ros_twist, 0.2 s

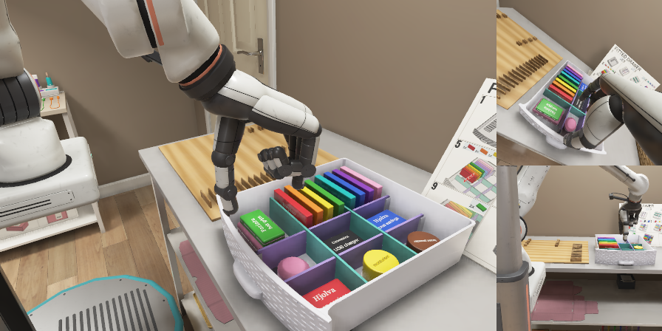R 417 -482 159, 1 1 -100, 100 1 1, 65, tips 21 7 177, 22 126 179, 9 62 106, -14 57 94, -30 55 84. Base. Camera 214 -832 406, 40 80 -45, 88 -47 -5

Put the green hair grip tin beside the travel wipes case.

twist: {linear: {x: -0.052, y: -0.164, z: 0.092}, angular: {x: 0.00, y: 0.00, z: 0.00}}
gripper: {position: 0.087}
thumb: {thumb_x: 0.000, thumb_y: -0.055, thumb_z: -0.002}
index: {index_x: 0.000, index_y: 0.055, index_z: -0.002}
middle: {middle_x: 0.000, middle_y: 0.000, middle_z: 0.000}
ring: {ring_x: 0.000, ring_y: 0.000, ring_z: 0.000}
little: {little_x: 0.000, little_y: 0.000, little_z: 0.000}
cmd_vel: {linear: {x: 0.000, y: 0.000}, angular: {z: 0.00}}
